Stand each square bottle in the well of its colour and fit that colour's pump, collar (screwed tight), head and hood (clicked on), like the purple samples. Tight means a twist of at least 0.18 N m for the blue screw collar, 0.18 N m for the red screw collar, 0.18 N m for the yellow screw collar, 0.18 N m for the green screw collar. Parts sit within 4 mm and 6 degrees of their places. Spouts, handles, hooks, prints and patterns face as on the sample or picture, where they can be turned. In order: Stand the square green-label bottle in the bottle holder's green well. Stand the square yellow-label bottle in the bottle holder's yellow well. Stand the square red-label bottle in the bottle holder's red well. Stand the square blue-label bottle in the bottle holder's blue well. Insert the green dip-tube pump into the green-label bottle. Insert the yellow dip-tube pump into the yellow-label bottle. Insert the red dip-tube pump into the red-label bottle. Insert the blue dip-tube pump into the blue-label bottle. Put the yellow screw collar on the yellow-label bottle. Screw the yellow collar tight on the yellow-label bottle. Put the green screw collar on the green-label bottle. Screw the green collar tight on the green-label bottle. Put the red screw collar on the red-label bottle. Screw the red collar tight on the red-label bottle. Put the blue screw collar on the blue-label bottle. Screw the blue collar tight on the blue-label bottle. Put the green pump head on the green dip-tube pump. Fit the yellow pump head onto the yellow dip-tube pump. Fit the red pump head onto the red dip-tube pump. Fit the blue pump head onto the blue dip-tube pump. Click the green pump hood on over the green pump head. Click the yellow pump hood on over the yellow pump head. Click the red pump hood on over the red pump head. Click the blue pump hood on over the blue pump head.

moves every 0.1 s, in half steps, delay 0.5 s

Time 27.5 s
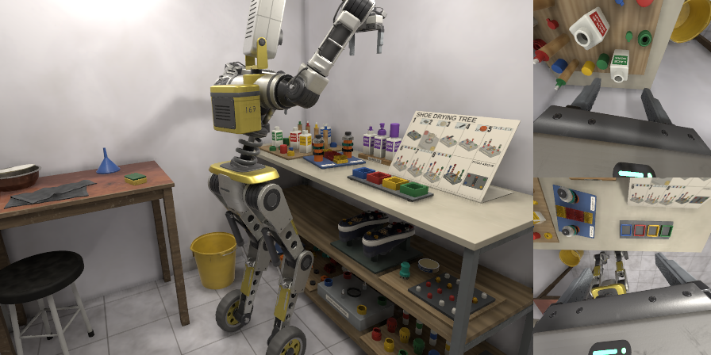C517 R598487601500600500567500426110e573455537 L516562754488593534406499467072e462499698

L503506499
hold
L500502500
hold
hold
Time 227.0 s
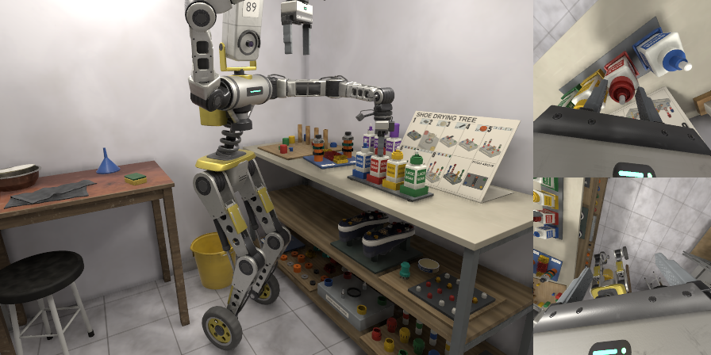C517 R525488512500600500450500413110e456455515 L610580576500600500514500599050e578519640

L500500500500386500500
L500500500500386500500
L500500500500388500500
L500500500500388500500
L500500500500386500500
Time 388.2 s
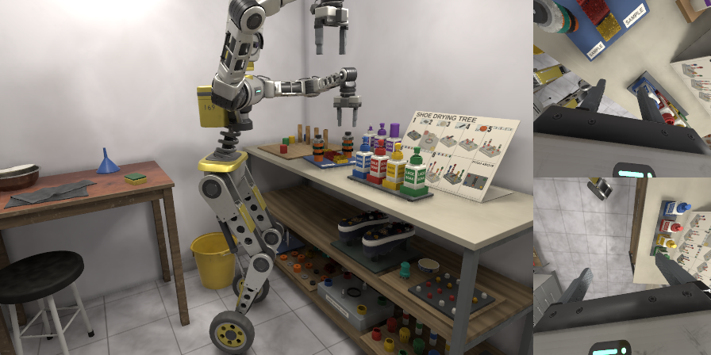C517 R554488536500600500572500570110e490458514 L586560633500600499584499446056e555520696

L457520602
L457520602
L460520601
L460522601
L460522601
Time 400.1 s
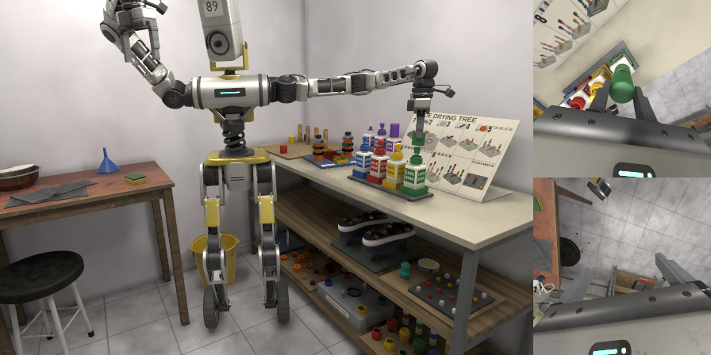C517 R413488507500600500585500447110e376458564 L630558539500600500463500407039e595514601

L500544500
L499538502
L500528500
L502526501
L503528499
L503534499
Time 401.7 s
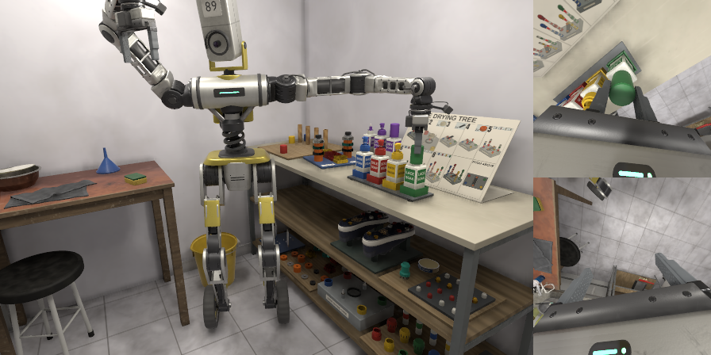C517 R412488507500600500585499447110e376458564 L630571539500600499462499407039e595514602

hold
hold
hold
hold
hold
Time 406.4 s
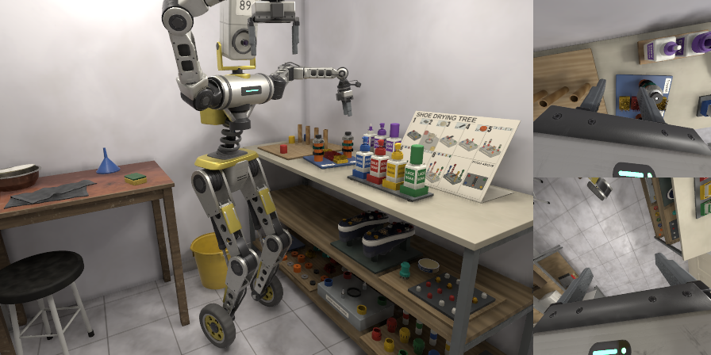C517 R511488504500600500595500530110e443457513 L605558710517599502512500401056e524501719

L503500499 B500500525
R498500499 B500500516
L504500497 B500500507
hold
hold
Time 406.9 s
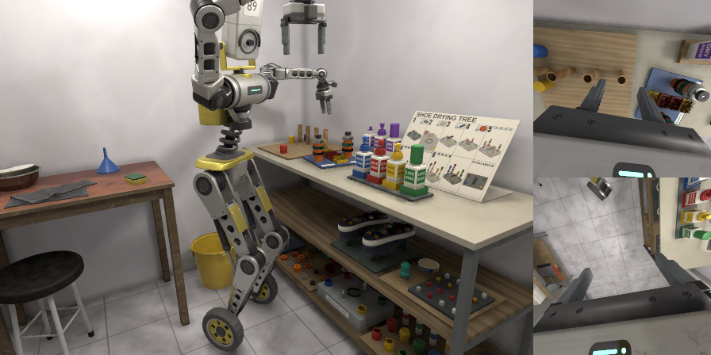C517 R532488517500600500587500550110e466457510 L581558737516599506533500406056e499501729

hold
hold
L487504516501504498500
L474510534502510496500
L459516553501516494500
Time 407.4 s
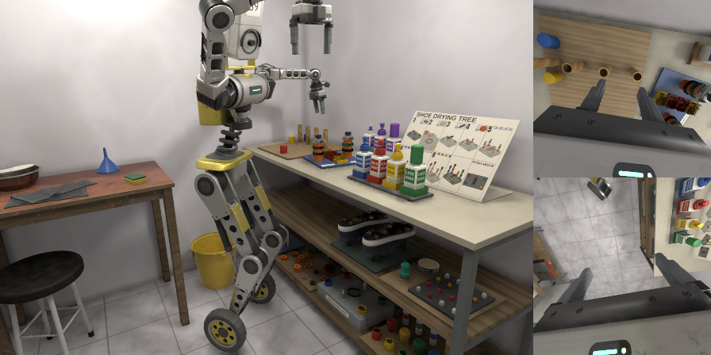C517 R536488519500600500585500553110e468457510 L576558742516599506537500407056e496501730

L449520564502520492500
L442522574503524490500
L440522577503526490500e446530495
L439524579501526489500
L438530576501524489500
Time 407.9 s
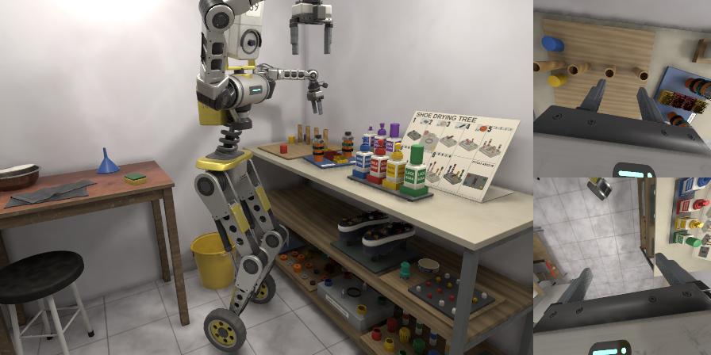C517 R536488519500600500585500553110e468457510 L571560748518598506531500405056e491501730

L439534575501524489500
L442538574501526489500
L444546570500526491500
L449556564500526491500
L457566552500524491500
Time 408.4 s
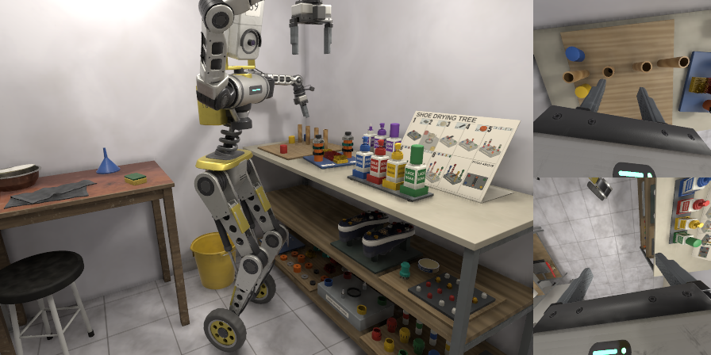C517 R536488519500600500585500553110e468457510 L555567768529596502509499400056e479508729

L467572542500522491500
L480568526501518494500
L489558512502512496500
L495538504
L499518502
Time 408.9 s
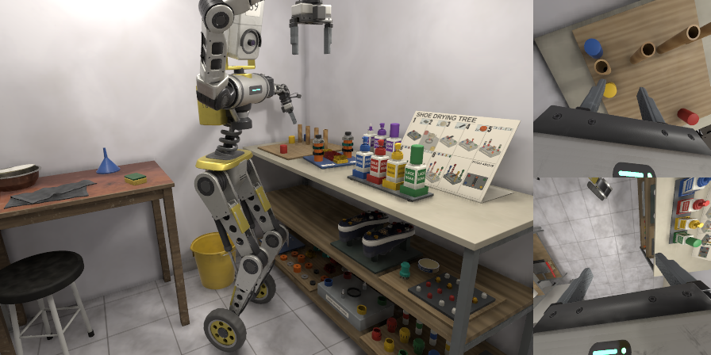C517 R536488519500600500585500553110e468457510 L542578784537593495488499401056e479517729

L499506502
hold
L500502500
hold
hold
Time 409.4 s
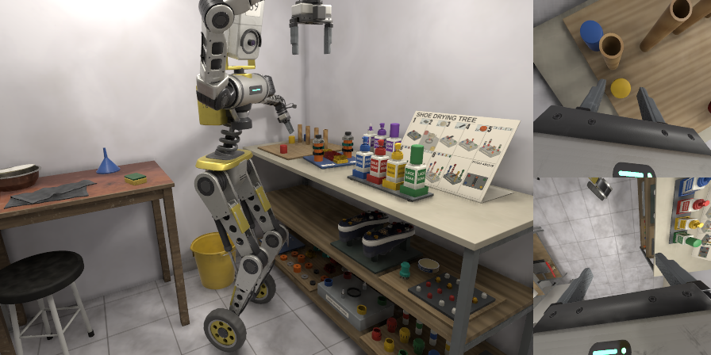C517 R536488519500600500585500553110e468457510 L538593789540591491477500403056e487528730

hold
L501516498
L501530498
L503534499
L501528498
L501520498
L500512500
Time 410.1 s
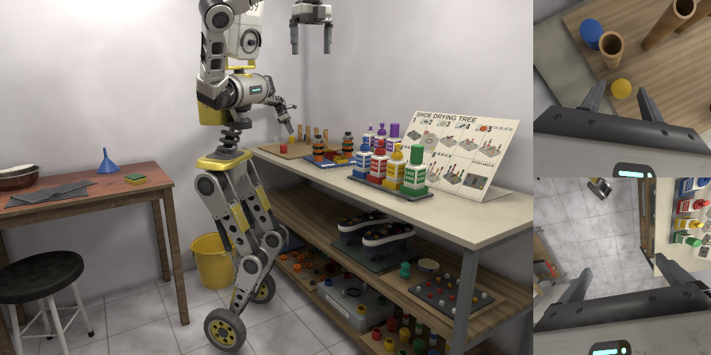C517 R536488519500600500585500553110e468457510 L538594789540591491477500403056e487529730

hold
hold
L500500500500500500460
L500500500500500500460
L500500500500500500460
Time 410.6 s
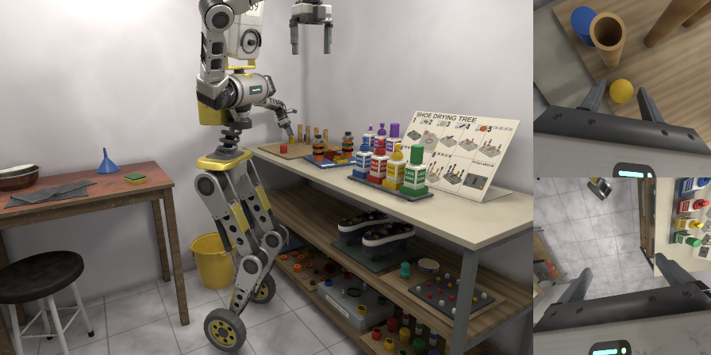C517 R536488519500600500585500553110e468457510 L539601788540591491477500403056e490533729

hold
hold
hold
L502476496
L505452487e465482502
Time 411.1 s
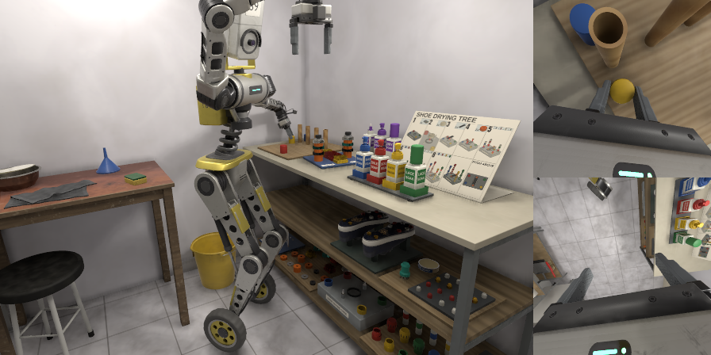C517 R536488519500600500585500553110e468457510 L539601788540591491477500403039e490533729

L511438465500502500500e442470495
L518436444
L527438422498504499500
L534444407498506499500
L537454398498506499500
L536460395498506499500
L539464394e473476491
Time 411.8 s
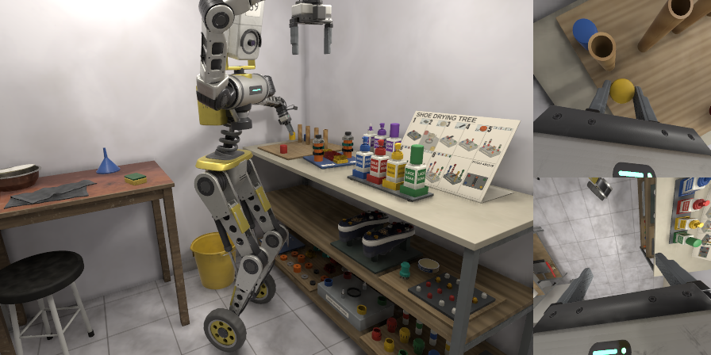C517 R536488519500600500585500553110e468457510 L540592783539592491477500403039e479526728

L540468392498504499500e482480495
L538474391500506500500e493480496
L538474391500506500500e500480500
L538476391498506499500
L540476392498506499500
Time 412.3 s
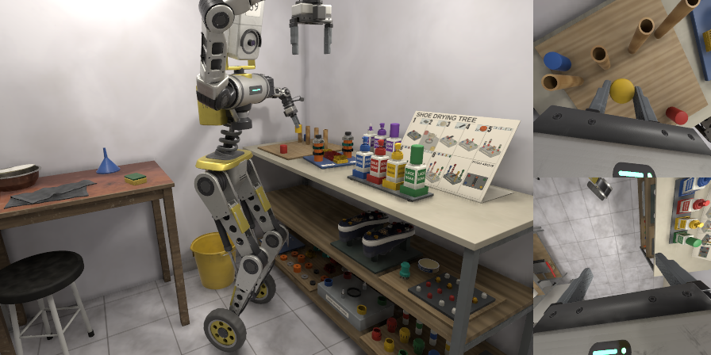C517 R536488519500600500585500553110e469458510 L549578759539591489473500404039e467517725

L538480391
L538480391500504500500
L538482391498506499500e551492515
L540482392497506501500e558500518
L540482392e571500519
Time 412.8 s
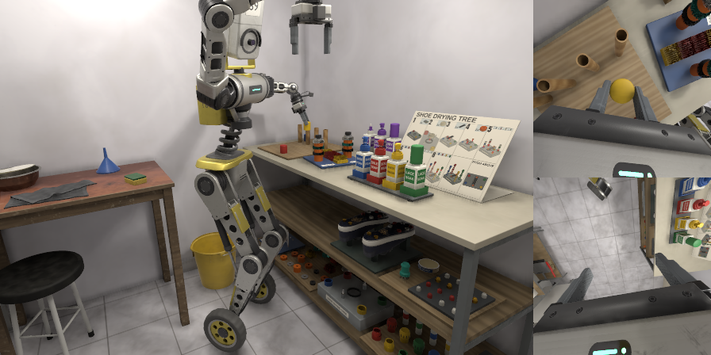C517 R536488519500600500585500553110e468457510 L559571730539591488469501405039e468511725

L538484391500504500500e584500516
L539484389500506500500e594506514
L538486391
L540486392498504499500
L538486391498504499500
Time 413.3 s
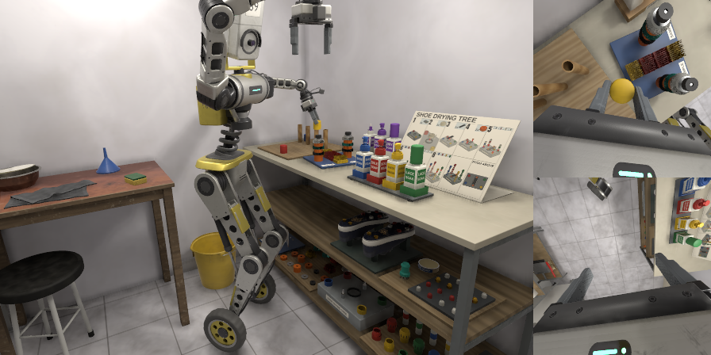C517 R536488519500600500585500553110e469458510 L570566701538591486464500407039e482508730

L538486391500504500500
L539486389500504500500
L539488389500506500500
L538488391498506499500
L538488391498506499500
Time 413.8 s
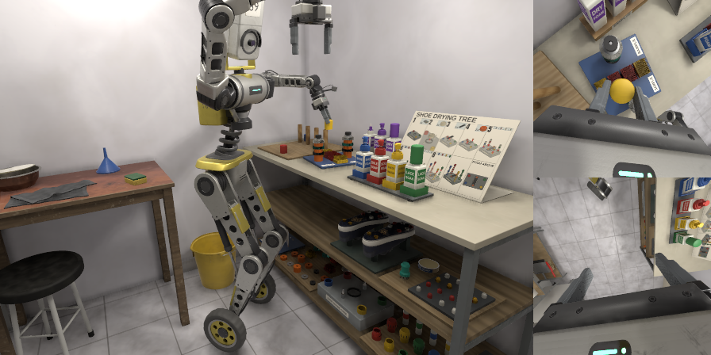C517 R536488519500600500585500553110e468457510 L580562672537591484460500408039e511511730

L539486389e603512418
L539486389501504498500
L539488389501506498500
L538490391500506500500
L538490391498506499500
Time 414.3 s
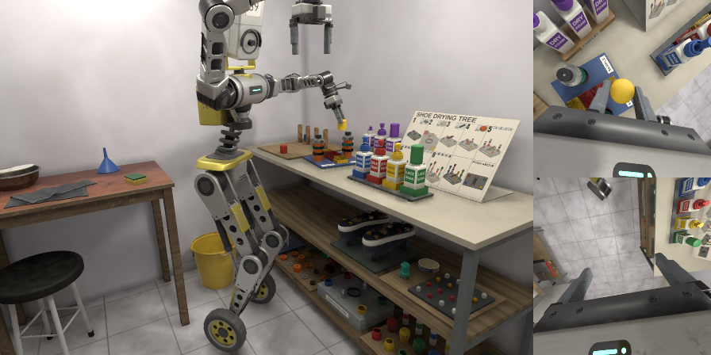C517 R536488519500600500585500553110e468457510 L590559646536592482457500410039e538516720

L539488389
L539490389500504500500
L539492389500506500500
L538492391499506497500
L538494391499506497500
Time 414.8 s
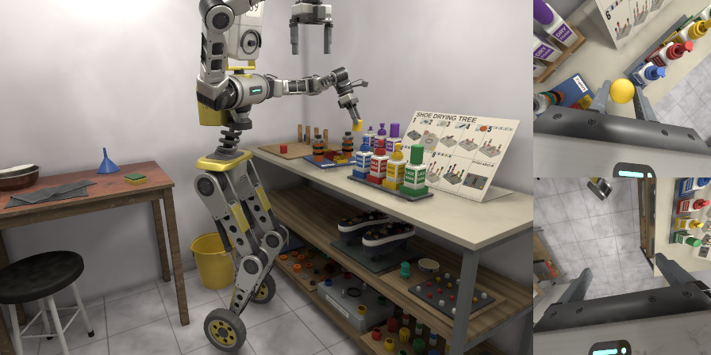C517 R536488519500600500585500553110e469458510 L600556617535592481453500412039e562519695

L539496389
L540498392498504499500
L537502398498506499500
L529510421
L521516446
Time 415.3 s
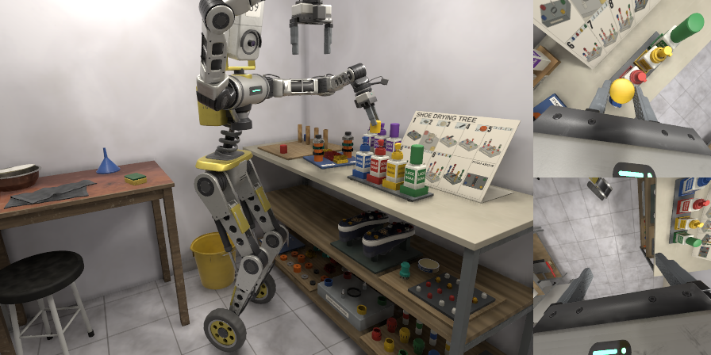C517 R536488519500600500585500553110e469458510 L611553585535592480449500414039e573517661

L514516473499502497500
L505514491
L502508501
hold
L500502500
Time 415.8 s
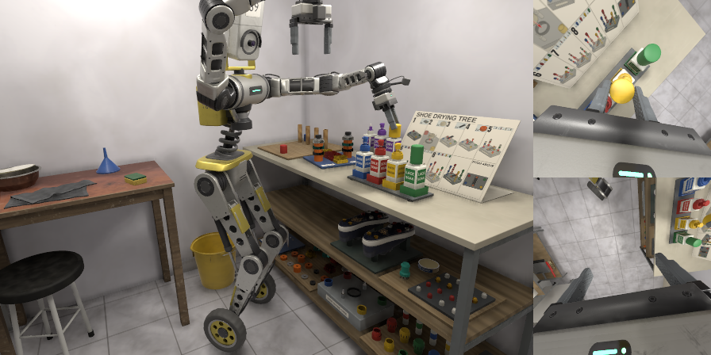C517 R536488519500600500585500553110e469458510 L620554559534592478446500416039e569515634

hold
hold
hold
L500514500
L500530500
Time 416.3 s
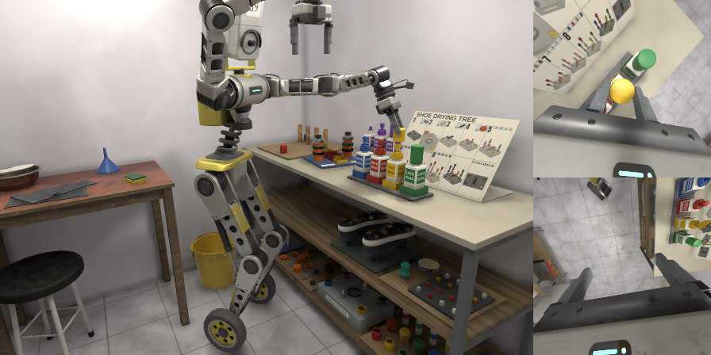C517 R536488519500600500585500553110e469458510 L621556557534591478445500416039e569516633

L500542500
L500544500
L500538500
L500528500
L502526501
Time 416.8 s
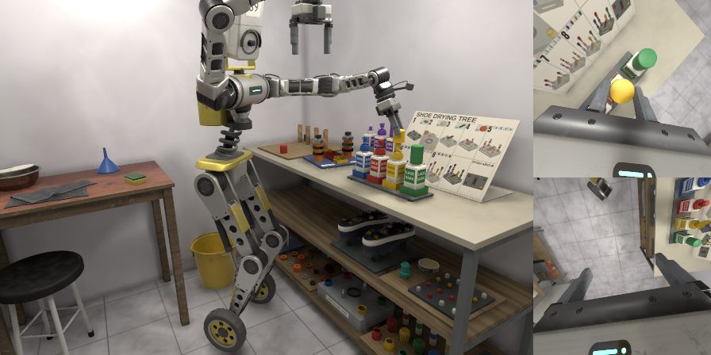C517 R536488519500600500585500553110e469458510 L621560557534591478445500417039e569518633

L501534503
L500538504
L502548505
L502550505
hold
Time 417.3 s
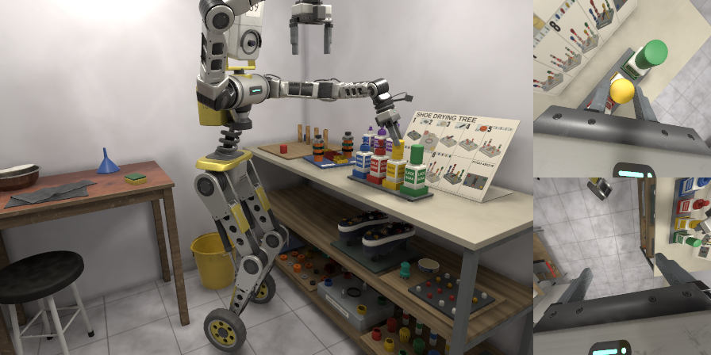C517 R536488519500600500585500553110e469458510 L621568557535591477445500417039e568522633

L502544505505500507500
hold
hold
L500524504
L499510502
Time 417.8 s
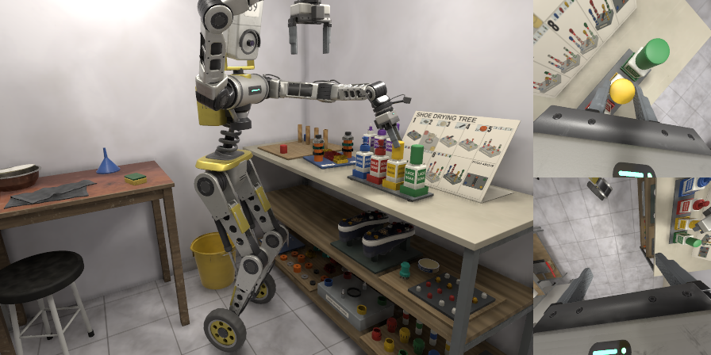C517 R535487519501600500585500553110e468458510 L621569557537590475445500416039e569523634

L499504502
L499502502503500504517
hold
hold
hold
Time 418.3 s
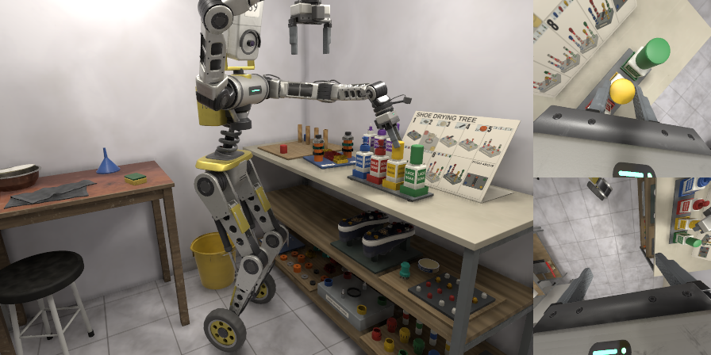C517 R536488519500600500585500553110e469458510 L621569557535591476445500416039e569523634

hold
hold
hold
L500478500
L499458502
L491456513501506498500
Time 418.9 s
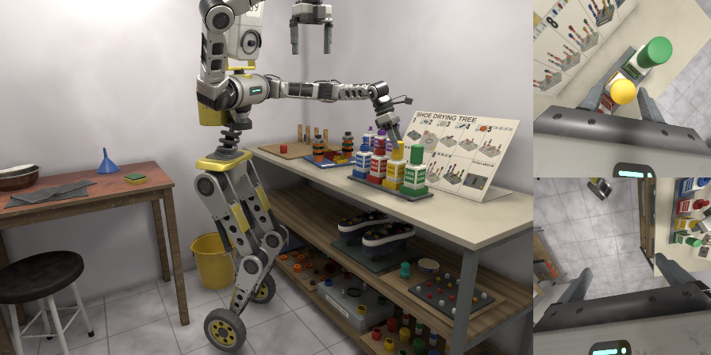C517 R536488519500600500585500553110e469458510 L621570557534591478445500416056e568523633

L482470531501512498500
L468480553498520499500
L456486572498526499500
L447494585500530500500
L444498592500532500500
L443502594498534499500
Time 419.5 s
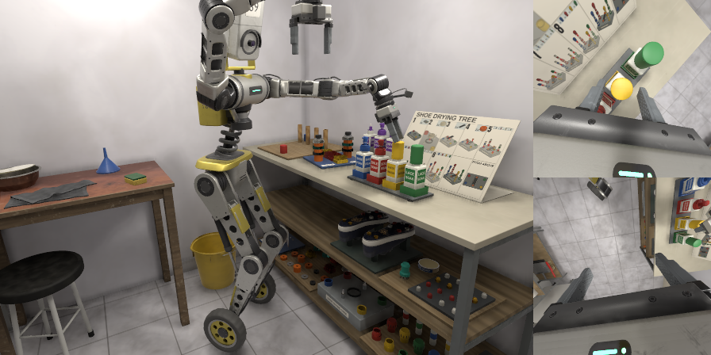C517 R536488519500600500585500553110e469458510 L620563558534591477444500417056e569520635

L442504596497534501500
L440506595497534501500
L440506595500534500500
L440506595500534500500
L440506595497534501500
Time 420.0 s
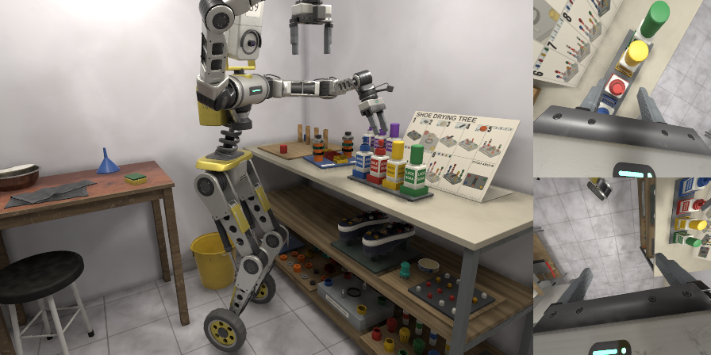C517 R536488519500600500585500553110e469458510 L607559580528590468424501435056e571522669

L440508595497534501500
L440508595499534502500
L442508596499534502500
L442508596497534501500
L440510595497534501500
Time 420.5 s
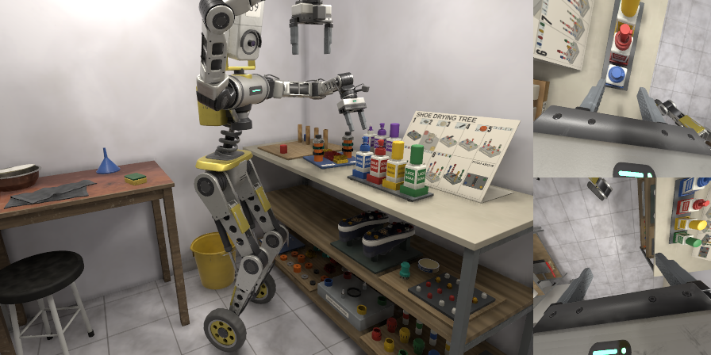C517 R536488519500600500585500553110e469458510 L591560605518590459408501461056e560523698

L440510595497532501500
L442510596497532501500
L442510596497534501500
L442510596497534501500e403470527
L441512598499534502500
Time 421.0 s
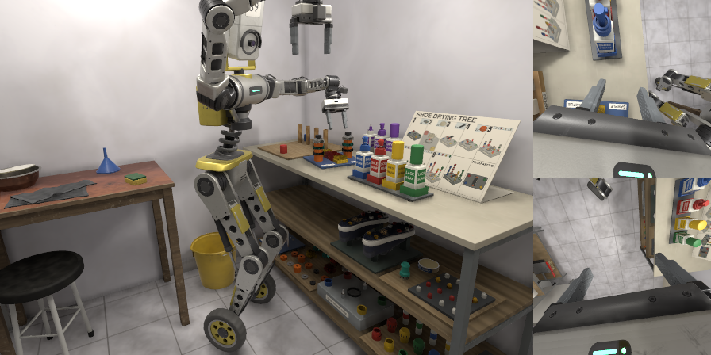C517 R536488519500600500585500553110e469458510 L575562630505589454400500490056e537517721

L441512598499534502500
L441516598499534502500
L442516596498534499500
L441518598500534500500
L443520599499534502500e446494495
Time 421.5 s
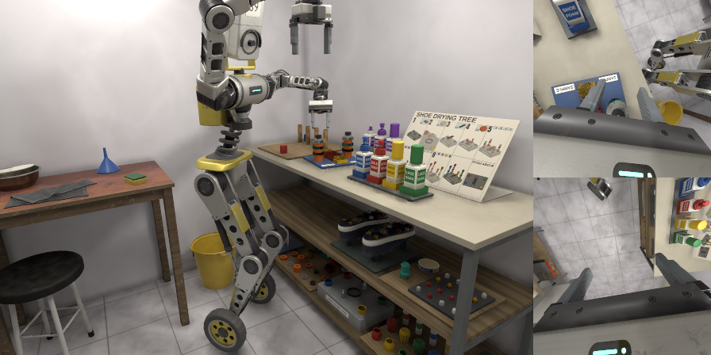C517 R536488519500600500585500553110e468457510 L559565656491587452402500520056e509508730

L444522597499534502500
L444526597499534502500
L444530597499534502500
L444536595499534502500
L446542592501534503500
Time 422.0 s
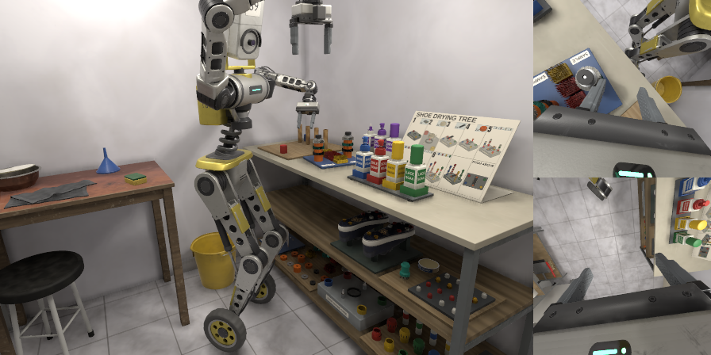C517 R536488519500600500585500553110e468457510 L543569681476587456412500548056e490503730

L452552585501534503500
L458558573499532502500e507512504
L473560549500524500500e515518506
L486554527500514500500e515514506
L495536511e518512505
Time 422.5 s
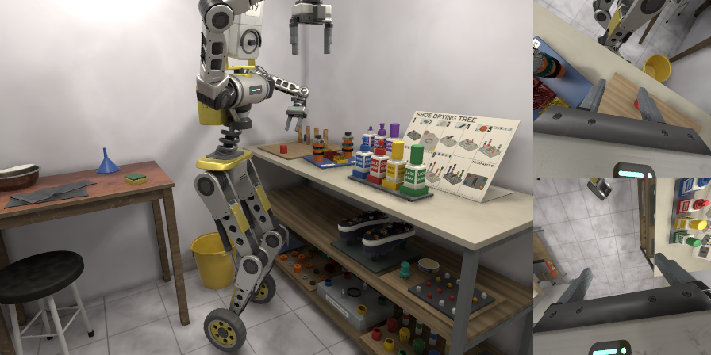C517 R536488519500600500585500553110e468457510 L528577707463585464431501572056e483501729

L498520504e508504502
L500508500e502504501
L501502498
hold
hold
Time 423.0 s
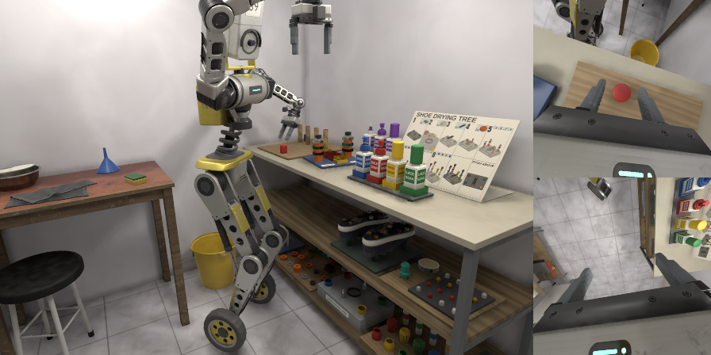C517 R536488519500600500585500553110e468457510 L520591721455585471447501585056e486504730

hold
L501506503
L502514505
L503528504
L502538501
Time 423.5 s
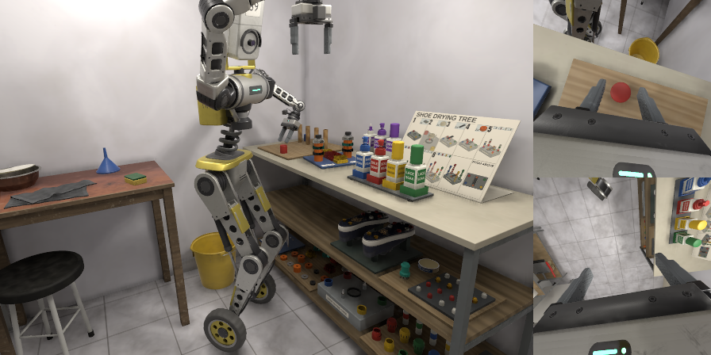C517 R536488519500600500585500553110e468457510 L520593721455585472447500585056e486505730

L500532500
L500520500
L500510500
hold
hold
L500500500502502501460
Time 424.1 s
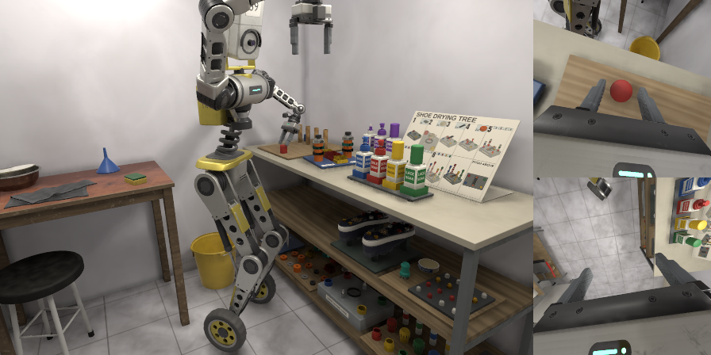C517 R536488519500600500585500553110e468457510 L520598721455585471447500585056e489507731

L500500500502502501460
L500500500500500500460
hold
hold
hold
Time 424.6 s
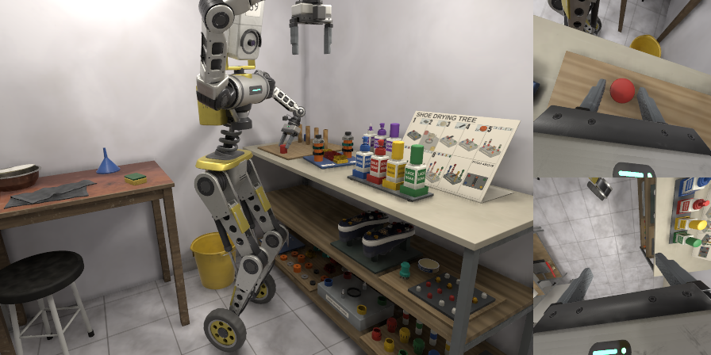C517 R536488519500600500585500553110e468457510 L520601721455585472447500585053e491508731

L501476498
L503450495
L507426486500498500500e463478492
L515414474500496500500e468482493
L525410456500494500500
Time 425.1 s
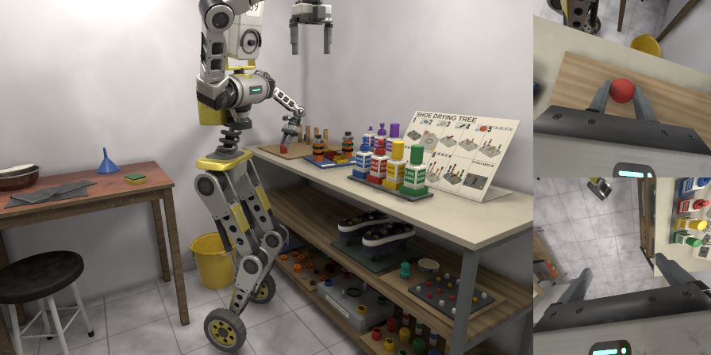C517 R536488519500600500585500553110e468457510 L520601721455585472447500585040e491508731

L535414441499492502500
L542426427499490502500
L549438417497488501500
L552448412498488499500
L554456408500488500500e547516509
